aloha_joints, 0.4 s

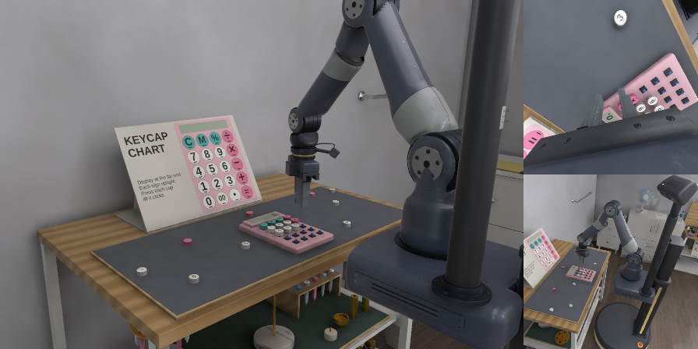R joints 8 41 96 0 42 105, 480 -57 76, 0 1 -100, -92 40 0, 30. Torso joints 520. Base. Camera -334 840 474, 71 -65 -26, -67 -74 1
[0.138, 0.724, 1.678, 0.009, 0.738, 1.841, 0.27, 0.520, 0.000, 0.000, 0.000]

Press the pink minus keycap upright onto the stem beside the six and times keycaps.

[0.309, 0.896, 1.323, 0.002, 0.923, 1.235, 0.27, 0.520, 0.000, 0.000, 0.000]
